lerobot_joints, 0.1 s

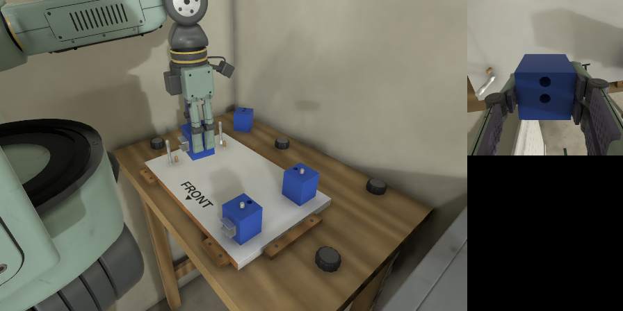R joints -93 106 70 122 66 97 -12, 556 172 135, 0 -1 -100, -38 -93 1, 49. Torso joints 592. Base. Camera 214 -207 410, 65 54 -54, 63 -78 -2
{"j1.pos": -92.8, "j2.pos": 106.0, "j3.pos": 70.4, "j4.pos": 122.1, "j5.pos": 65.5, "j6.pos": 97.0, "j7.pos": -11.5, "grip.pos": 41, "t1.pos": 591.9, "forward.pos": 0.0, "left.pos": 0.0, "turn_left.pos": 0.0}

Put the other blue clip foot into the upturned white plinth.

{"j1.pos": -96.5, "j2.pos": 105.0, "j3.pos": 72.1, "j4.pos": 116.5, "j5.pos": 68.3, "j6.pos": 98.7, "j7.pos": -6.9, "grip.pos": 33, "t1.pos": 592.0, "forward.pos": 0.0, "left.pos": 0.3, "turn_left.pos": 0.0}
